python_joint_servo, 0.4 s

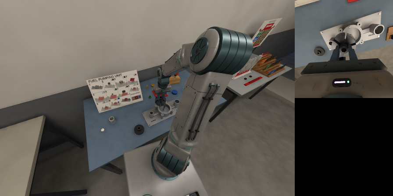R joints 50 18 38 123 -16 45 1, 440 -114 203, -1 0 -100, -4 -100 0, 27. Torso joints 600. Base. Camera -1 127 759, 63 -19 -75, -29 -96 0
arm.servo_j([0.868, 0.317, 0.666, 2.139, -0.282, 0.780, 0.017])
arm.gripper.move(0.027)
torso.move(0.600)
base.move(0.000, 0.000, 0.000)

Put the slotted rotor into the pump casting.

arm.servo_j([0.951, 0.322, 0.629, 2.121, -0.269, 0.778, -0.081])
arm.gripper.move(0.017)
